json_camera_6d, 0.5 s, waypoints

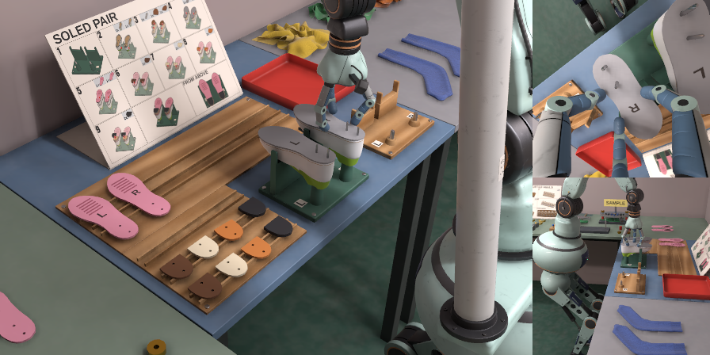R 144 -121 1339, -1 80 60, -97 -14 17, 55, tips 0 -33 146, 35 20 147, -31 14 146. Base. Camera 849, 1 -79 -61
{"arm": {"position": [0.144, -0.121, 1.339], "rotation": [-0.224, 0.579, -0.784, -0.975, -0.144, 0.171], "gripper": 0.055, "thumb": [0.000, -0.033, 0.146], "index": [0.035, 0.020, 0.147], "middle": [-0.031, 0.014, 0.146]}, "base": [0.000, 0.000, 0.000]}

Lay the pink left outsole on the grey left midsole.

{"arm": {"position": [0.144, -0.121, 1.339], "rotation": [-0.223, 0.580, -0.784, -0.975, -0.145, 0.171], "gripper": 0.077, "thumb": [0.000, -0.046, 0.147], "index": [0.040, 0.023, 0.147], "middle": [-0.040, 0.023, 0.147]}, "base": [0.000, 0.000, 0.000]}
